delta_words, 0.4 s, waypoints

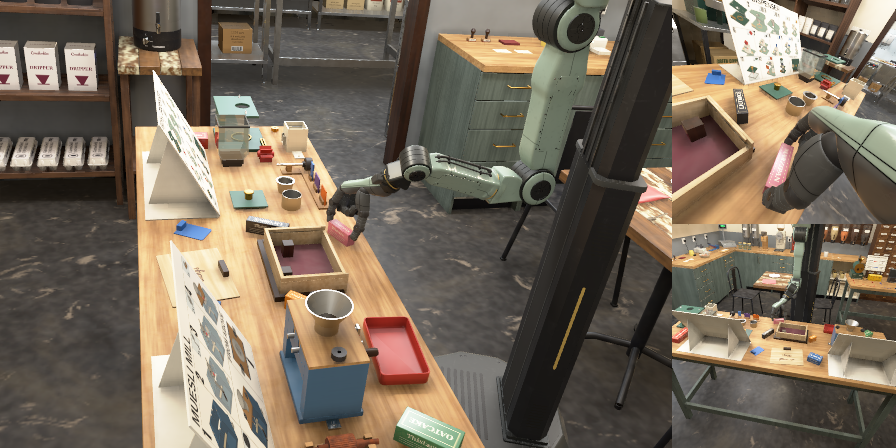R 109 842 1445, -26 94 -21, -63 0 78, 53, tips 20 7 149, 19 105 150, 8 52 90, -13 48 80. Base. Camera 883, 5 50 86, 99 -11 0

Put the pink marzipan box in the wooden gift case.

R up 18 cw 1 close 17t501517500i501484500m500500496r500500496
